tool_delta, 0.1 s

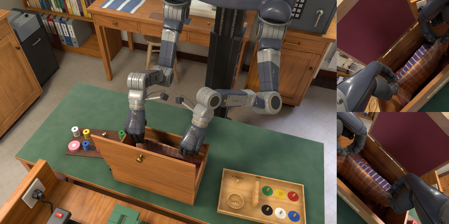R -123 905 662, 0 100 -1, -14 -1 -99, 0, tips 17 33 123, 22 52 124, 7 45 124, -10 43 56, -22 42 51. L 58 906 598, 0 100 0, 52 0 86, 0, tips 19 -37 122, 23 -55 124, 7 -44 124, -10 -43 56, -22 -42 51. Base. Camera 1040, -1 75 67, 100 2 0

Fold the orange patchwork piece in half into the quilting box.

R499502505500500500499t499510498i500498499m499495497r500500500l500500500 L499498506500500500500t497494498i500501499m499504498r500500500l500500500 B500500500
